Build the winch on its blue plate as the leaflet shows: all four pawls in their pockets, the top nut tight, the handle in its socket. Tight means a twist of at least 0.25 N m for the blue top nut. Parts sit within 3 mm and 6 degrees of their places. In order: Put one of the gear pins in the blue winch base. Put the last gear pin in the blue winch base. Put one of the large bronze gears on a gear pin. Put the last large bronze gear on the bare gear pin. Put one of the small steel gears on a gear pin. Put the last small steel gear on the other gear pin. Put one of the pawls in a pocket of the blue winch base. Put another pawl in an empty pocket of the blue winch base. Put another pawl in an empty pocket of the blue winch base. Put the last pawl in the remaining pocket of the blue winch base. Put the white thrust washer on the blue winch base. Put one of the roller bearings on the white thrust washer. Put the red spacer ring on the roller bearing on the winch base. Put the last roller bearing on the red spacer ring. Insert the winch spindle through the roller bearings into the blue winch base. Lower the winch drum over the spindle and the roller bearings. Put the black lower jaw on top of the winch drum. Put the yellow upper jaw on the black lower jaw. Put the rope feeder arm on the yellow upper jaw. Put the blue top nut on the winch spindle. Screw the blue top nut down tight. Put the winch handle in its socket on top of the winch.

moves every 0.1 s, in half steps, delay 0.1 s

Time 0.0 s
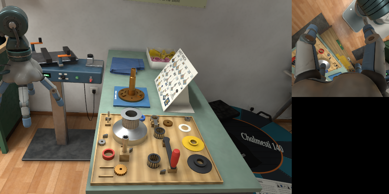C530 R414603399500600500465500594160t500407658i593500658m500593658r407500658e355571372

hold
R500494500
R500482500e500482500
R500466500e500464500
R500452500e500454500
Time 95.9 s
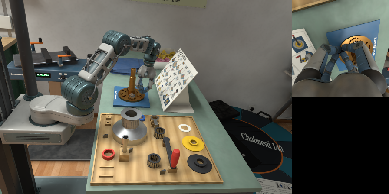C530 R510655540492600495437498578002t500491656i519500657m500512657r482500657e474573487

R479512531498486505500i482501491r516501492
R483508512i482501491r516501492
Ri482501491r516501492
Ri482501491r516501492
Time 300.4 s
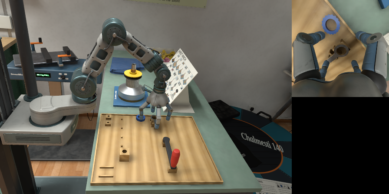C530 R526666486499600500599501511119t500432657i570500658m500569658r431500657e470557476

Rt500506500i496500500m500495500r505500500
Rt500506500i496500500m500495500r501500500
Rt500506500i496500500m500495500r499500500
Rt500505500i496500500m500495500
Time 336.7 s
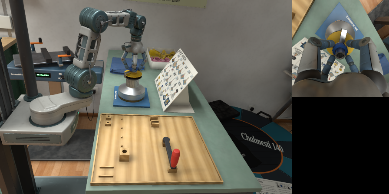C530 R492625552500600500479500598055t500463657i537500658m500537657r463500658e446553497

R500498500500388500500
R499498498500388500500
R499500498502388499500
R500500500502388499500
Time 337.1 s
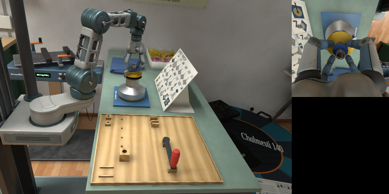C530 R492625552499600500414500551055t500463657i537500658m500537657r463500658e448553496

R500500500500388500500
R500500500500398500500
R500500500500414500500
R500498500502442499500
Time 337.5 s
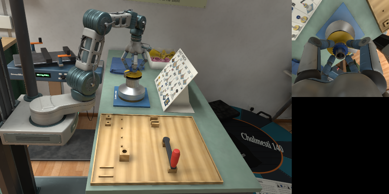C530 R492625552500600500402500478055t500463657i537500658m500537657r463500658e450553494

R500500500502472499500
hold
hold
Rt500504501i494500500m500496501r505500500
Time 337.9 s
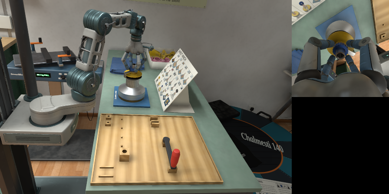C530 R492625552500600500408500460055t500463657i537500658m500537657r463500658e451554493

hold
Rt500505500i494500500r505500500
Rt500506500i497500500m500495500r505500500
Rt500502500i499500500m500494500r501500500
Rt500503499i494500498m500495498r504500499
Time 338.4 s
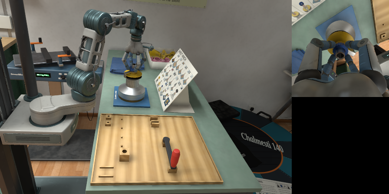C530 R492625552500600500408500460046t500468658i533500658m500532658r467500658e451554493

Rt500508496i486500494m500488495r512500495
R500500500t500514494i478500491m500480491r520500492
R500498500500514500500t500515493i476500489m500478490r522500490
R500498500500540500500i477500490
R500498500500570500500r521500491
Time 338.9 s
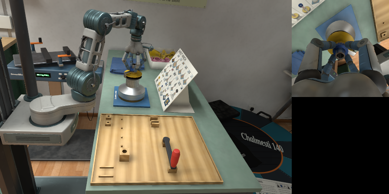C530 R492625552500600500406500467043t500469657i531500657m500531657r469500657e451554493

R500498500500594500500t500514495
R500498500500608500500
R500498500500612500500
R498498501500614500500
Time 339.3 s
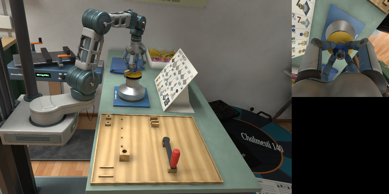C530 R492625552500600501406500534043t500469657i531500657m500531657r469500657e449553494

R498498501500614500500
R500498500498612501500e483498516
R500498500498612501500
R498498501500614500500
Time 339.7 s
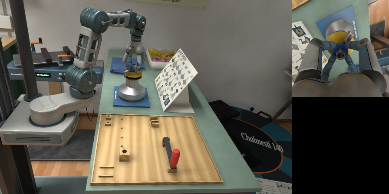C530 R492625552500600500469500595043t500469657i531500657m500531657r469500657e446553497

R500498500500614500500
R500498500500612500500
R500498500500612500500
R500498500500612500500
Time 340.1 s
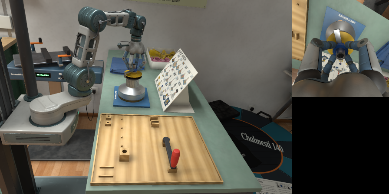C530 R492625552500600500548500588043t500469657i531500657m500531657r469500657e443552499

R500498500500614500500
R500498500500614500500
R500498500500612500500
R500498500500612500500
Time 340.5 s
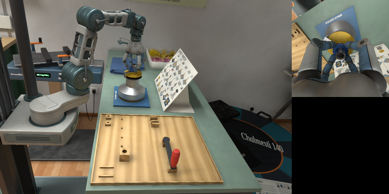C530 R492625552500600500597500526043t500469657i531500657m500531657r469500657e441552502

R500498500500614500500
R500498500502614499500
R500498500502612499500
R500498500500612500500
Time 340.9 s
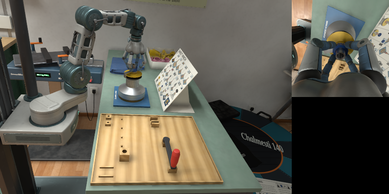C530 R492625552500600500590500456043t500469657i531500657m500531657r469500657e439553503

R500498500500612500500
R500498500500614500500
R500498500500614500500
R500498500500612500500
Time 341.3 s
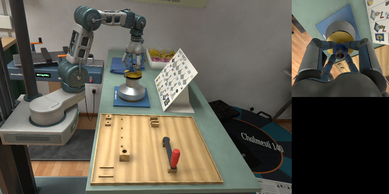C530 R492625552500600500520500402043t500469657i531500657m500531657r469500657e437553506

R500498500500612500500
R500498500500604500500
R500498500500586500500
R500498500500558500500
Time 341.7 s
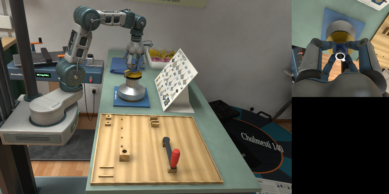C530 R492626552499600500456500410043t500469657i531500657m500531657r469500657e436554508

R500498500500528500500
hold
hold
Rt500510496i483499493m501484493r516499493
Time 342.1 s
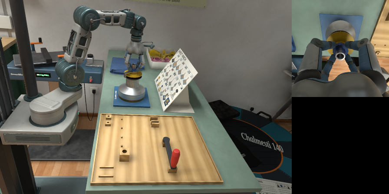C530 R492626552500600500440500420044t500469657i531500657m500532657r469500657e435554508

Rt500504499i494500498m500494498r506500498
Rt500499500i501500500m500501500r499500500
Rt500497500i503500500m500503500r497500500
Rt500495500i505500500m500504500r495500500
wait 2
Rm500502500
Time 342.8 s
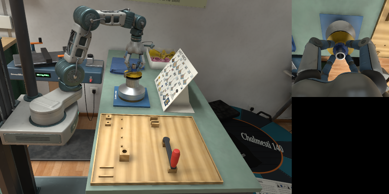C530 R492625553500600500440500420053t500464657i537500658m500536658r464500657e435554508

R499500498500496500500t500499500m500501500
R499500498500472500500e495502502
R500498500500444500500
R499498503500416500500
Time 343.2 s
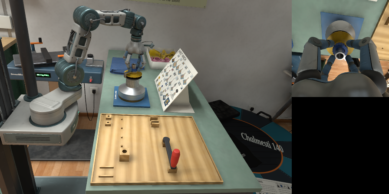C530 R492625553500600500457500410055t500463657i537500658m500537658r463500657e435554508

R502500499499398498500
R501502497500390500500
R499500498500388500500
R500500500500388500500
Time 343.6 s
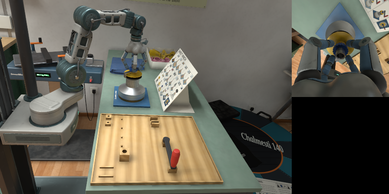C530 R492625552500600500521500402055t500463657i537500658m500537658r463500657e436553507

R500498500500388500500
R500500500500386500500
R500500500501386502500
R500500500501388502500
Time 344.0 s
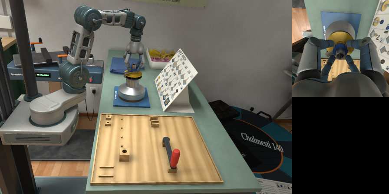C530 R492625553500600500591500458055t500463657i537500658m500537658r463500657e439553504

R500498500500388500500
R499500498500386500500
R499500498500386500500
R502500499500388500500
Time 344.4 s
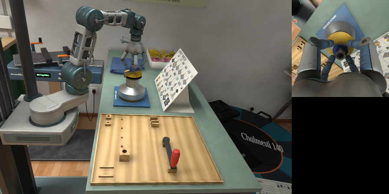C530 R492625552500600500596500527055t500463657i537500658m500537658r463500657e441553502

R500500500500388500500
R500500500500388500500
R500500500500388500500e508500494
R502500499500388500500
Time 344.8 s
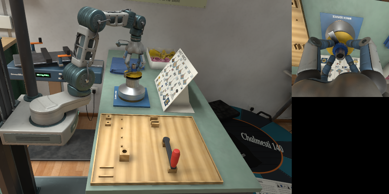C530 R492625552500600500547500588055t500463657i537500658m500537658r463500657e443552499

R500500500500386500500
R500500500500388500500
R500500500500388500500
R500500500500388500500
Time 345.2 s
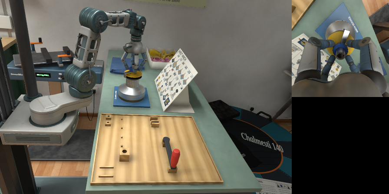C530 R492625553500600500459500591055t500463657i537500658m500537658r463500657e446553497

R500498500500386500500
R499498498500386500500
R499500498500388500500
R500500500500388500500
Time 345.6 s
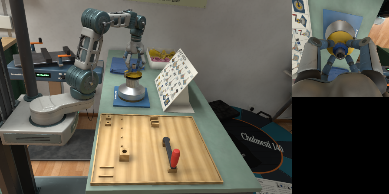C530 R492625552500600500405500532055t500463657i537500658m500537658r463500657e449553495

R500500500502390499500
R500500500502406499500
R500500500500426500500
R500500500500458500500
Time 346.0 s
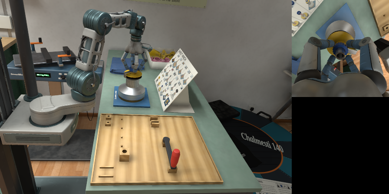C530 R492625552500600500406500466055t500463657i537500658m500537658r463500657e451554493

R500500500500484500500
hold
Rt500505500i495500500m500495500r505500500
hold
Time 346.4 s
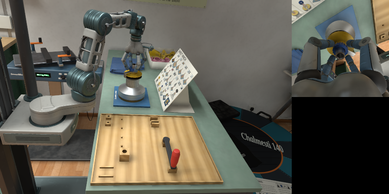C530 R492625552500600500409500459055t500463657i537500658m500537658r463500657e451554493

Rt500505500i495500500m500495500
Rt500505500i495500500m500495500r505500500
Rt500500499i499500500m500499500r505500500
Rt500503499i494500498m500495498r504500499
Rt500508496i486500494m500486494r512500495
Rt500514495i478500491m500479491r519500491
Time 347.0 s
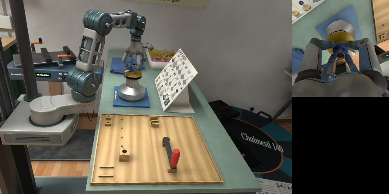C530 R492625552500600500409500459046t500467657i533500658m500532658r468500658e451554493

R500500500500504500500t500514494i477500490m500478490r521500490
R500498500500528500500t500513495m500479491r520500491
R500498500500556500500
R500498500500584500500
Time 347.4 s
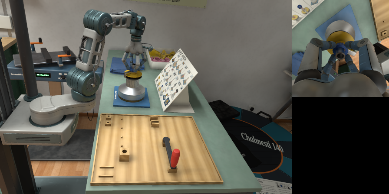C530 R492625552500600500403500478043t500469656i532500657m500531657r470500657e451554493

R500498500500602500500
R500498500500610500500
R500498500500612500500e481496513
R500498500500612500500
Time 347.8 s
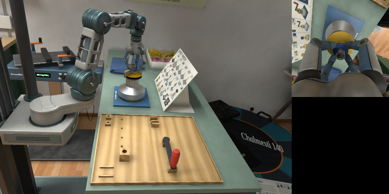C530 R492625552500600500414500551043t500469656i532500657m500531657r470500657e448553495

R500498500500614500500
R500498500500614500500
R500498500500612500500
R500498500500612500500
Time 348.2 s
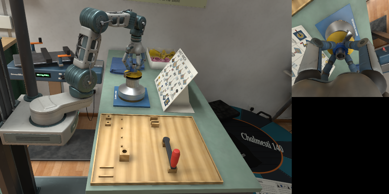C530 R492626552500600500478500598043t500469656i532500657m500531657r470500657e446553497

R498498501500612500500
R498498501500614500500
R498498501500614500500
R498498501500612500500
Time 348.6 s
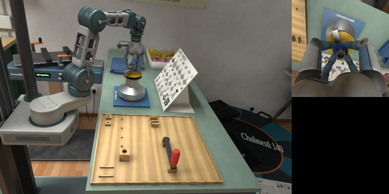C530 R492626552500600500547500588043t500469656i531500657m500531657r470500657e444552499

R500498500500612500500
R500498500500612500500
R498498501500612500500
R498498501501612502500
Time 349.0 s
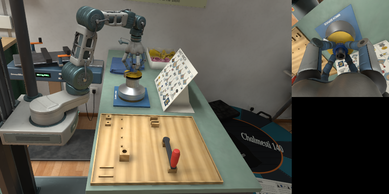C530 R492626552500600500598500517043t500469656i531500657m500531657r469500657e441552502

R500498500500614500500
R500498500500614500500
R500498500500612500500
R500498500500612500500
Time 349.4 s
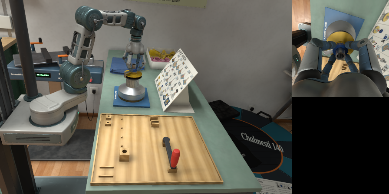C530 R492626552500600500580500441043t500469656i531500657m500531657r469500657e439553504

R500498500500614500500
R500498500500614500500
R500498500500612500500
R500498500500612500500
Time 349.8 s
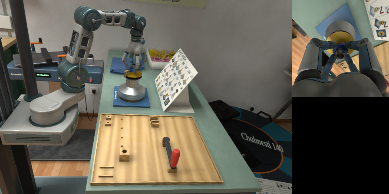C530 R492626552500600500522500402043t500469656i531500657m500531657r469500657e437553506

R500498500500610500500
R500498500500596500500
R500498500500574500500
R500498500500542500500
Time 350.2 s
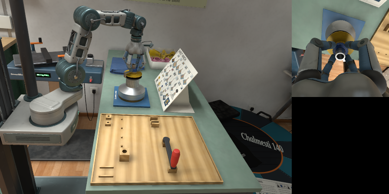C530 R492626552499600500447500415043t500469656i531500657m500531657r469500657e435554508

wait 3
Rt500506498i489500496m500489496r511500496
Rt500499500i501500500m500501500r499500500
Rt500498500i502500500m500502500r498500500
Rt500496500i504500500m500504500r496500500
hold
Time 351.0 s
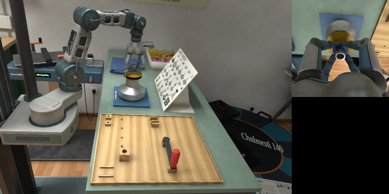C530 R492626552500600500442500419049t500466657i535500657m500534657r466500657e435554508

Rt500498500
Ri502500500m500502500r498500500
Rt500499500r498500500
R500500500500486500500t500498501m500502500r498500500e493502505
R500500500500462500500
R498500501499432498500
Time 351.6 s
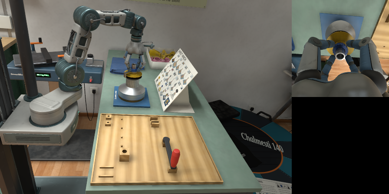C530 R492626552500600500447500415054t500463657i537500657m500537657r463500657e435554509

R500500500499410498500
R501500497500396500500
R500498500500390500500
R500498500500390500500
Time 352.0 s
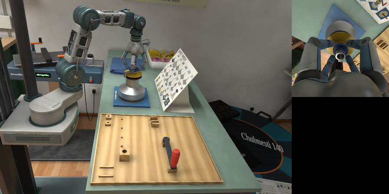C530 R492626552500600500510500401056t500462658i537500657m500538657r463500657e436553507

R500500500500390500500
R500500500501390502500
R499500498501390502500
R499500498500392500500
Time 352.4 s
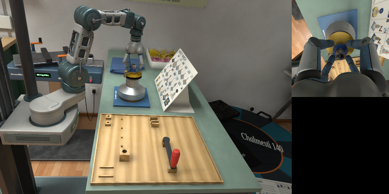C530 R492626553500600500578500438056t500462658i537500657m500538657r463500657e438553504

R500500500500392500500
R500500500500390500500
R502500499500390500500
R502500499500390500500
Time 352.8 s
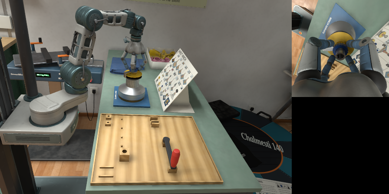C530 R492626552500600500599500511056t500462658i537500657m500538657r463500657e441552502

R500500500500390500500
R500500500500390500500
R500500500500392500500
R500500500500392500500
